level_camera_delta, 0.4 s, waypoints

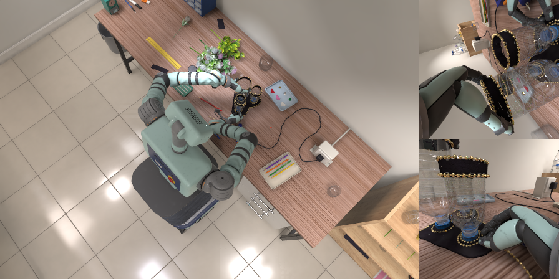R 185 1733 758, 24 67 71, 97 -20 -14, 4, tips 13 31 104, 18 47 105, 3 48 105. L 209 1573 862, 62 55 55, -66 -1 75, 81, tips 13 12 102, 18 -82 106, 4 -80 105. Base. Camera 1753, 1 95 32, 100 -1 0

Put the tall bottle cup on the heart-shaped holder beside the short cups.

R500505500500500501502t499500500i500500500m499503502 L501504501500500500485t499495501i500504501m500506500 B500500500
